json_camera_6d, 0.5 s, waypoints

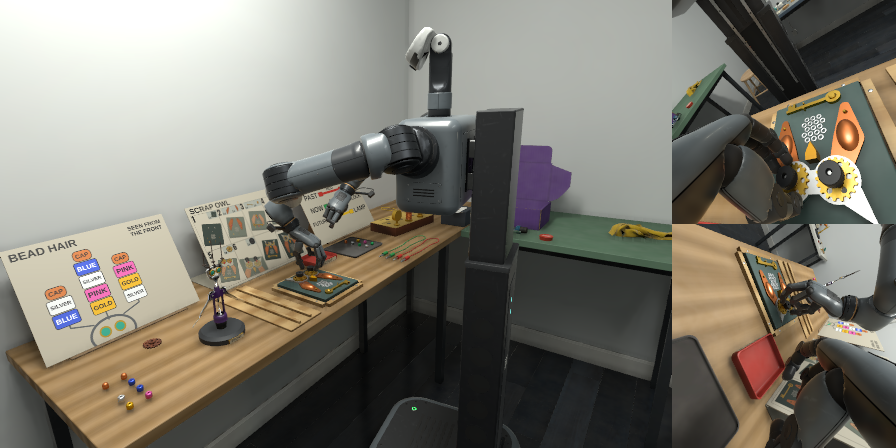R -14 2 1651, -35 82 45, -41 29 -86, 29, tips 17 15 108, 27 77 109, 6 44 74, -13 40 67. L -90 142 1406, 3 96 27, -98 -2 18, 32, tips 17 -23 123, 26 -71 125, 6 -71 124, -13 -40 66. Base. Camera 1378, -4 -96 -28
{"right": {"position": [-0.014, 0.002, 1.651], "rotation": [0.841, 0.488, -0.233, -0.409, 0.293, -0.864], "gripper": 0.029, "thumb": [0.017, 0.015, 0.108], "index": [0.027, 0.077, 0.109], "middle": [0.006, 0.044, 0.074], "ring": [-0.013, 0.040, 0.067]}, "left": {"position": [-0.090, 0.142, 1.406], "rotation": [-0.182, 0.268, -0.946, -0.983, -0.025, 0.183], "gripper": 0.032, "thumb": [0.017, -0.023, 0.123], "index": [0.026, -0.071, 0.125], "middle": [0.006, -0.071, 0.124], "ring": [-0.013, -0.040, 0.066]}, "base": [0.000, 0.000, 0.000]}

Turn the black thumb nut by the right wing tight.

{"right": {"position": [-0.014, 0.002, 1.650], "rotation": [0.841, 0.488, -0.233, -0.409, 0.293, -0.864], "gripper": 0.028, "thumb": [0.017, 0.015, 0.108], "index": [0.026, 0.077, 0.109], "middle": [0.006, 0.043, 0.074], "ring": [-0.013, 0.041, 0.066]}, "left": {"position": [-0.089, 0.143, 1.404], "rotation": [0.756, 0.155, -0.636, -0.654, 0.230, -0.721], "gripper": 0.033, "thumb": [0.017, -0.022, 0.123], "index": [0.025, -0.071, 0.125], "middle": [0.006, -0.071, 0.124], "ring": [-0.013, -0.040, 0.066]}, "base": [0.000, 0.000, 0.000]}
